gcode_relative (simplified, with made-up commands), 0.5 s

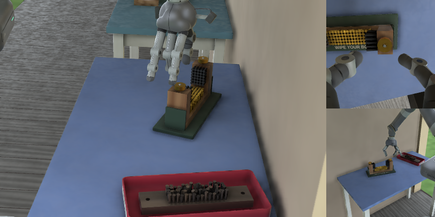R 618 -10 202, 8 1 -100, -54 -84 -5, 59, tips 0 -42 176, 30 108 169, 0 40 178, -30 112 167. Camera 414 -1291 729, 11 88 -46, 99 -11 4

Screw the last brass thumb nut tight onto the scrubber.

G91 G1 X-7.4 Y29.7 Z57.0 A0.0 B-10.5 C4.8 S90.0
M100 (thumb) 0.0 -4.2 0.1
M100 (index) 0.0 7.8 -6.3
M100 (middle) 0.0 5.2 0.1
M100 (ring) 0.0 4.6 -3.8
